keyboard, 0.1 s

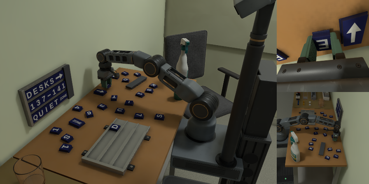R -201 658 1264, -1 100 0, -52 -1 -85, 33. Base. Camera 690, 0 49 87, 100 0 0

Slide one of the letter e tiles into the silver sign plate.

> d4 r5 s15 x9
